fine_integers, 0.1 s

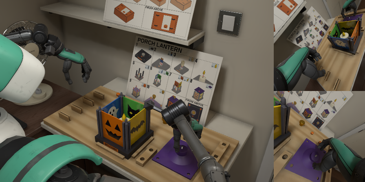R 545 -213 918, 0 0 -100, 100 -1 0, 55, tips 15 12 124, 23 83 126, 7 81 125, -10 40 66, -21 40 59. L 495 229 1045, 0 1 -100, -84 55 0, 41, tips 15 -19 124, 21 -75 126, 4 -75 125, -13 -75 122, -27 -77 109. Base. Camera -119 -508 1556, 69 51 -52, 59 -81 0
54545,-21292,91750,-22279,-22090,8,5517,1518,1175,12438,2339,8257,12572,661,8126,12504,-970,4033,6626,-2108,3955,5900,49483,22878,104517,-14920,27606,98,4074,1513,-1894,12445,2123,-7478,12574,396,-7457,12531,-1264,-7486,12174,-2732,-7711,10939,0,0,0

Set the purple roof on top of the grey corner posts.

54567,-21291,90113,-22289,-22087,1,4699,1518,1675,12438,2339,7857,12572,661,7626,12504,-972,4032,6632,-2086,3957,5908,49492,22852,104522,-14911,27612,102,4072,1521,-1870,12506,2114,-7528,12587,398,-7390,12579,-1261,-7490,12170,-2710,-7675,10925,2,10,-4
